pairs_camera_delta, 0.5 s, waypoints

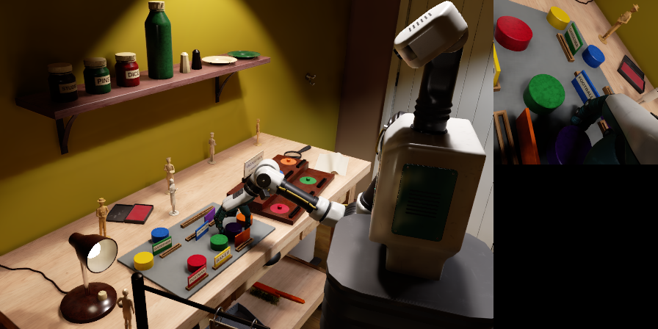R -42 207 1396, -2 91 42, -100 1 -7, 67, tips 15 5 124, 24 88 126, 7 87 125, -10 40 66, -22 39 60. Base. Camera 1684, 2 -91 -42

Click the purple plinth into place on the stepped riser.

position x=+0 y=+0 z=+0 grip=-12 thumb thumb_x=+0 thumb_y=+8 thumb_z=+0 index index_x=+0 index_y=-7 index_z=+0 middle middle_x=+0 middle_y=-7 middle_z=+0 ring ring_x=+0 ring_y=+0 ring_z=+0 little little_x=+0 little_y=+0 little_z=+0 | base forward=+0 left=+0 turn_left=+0.0
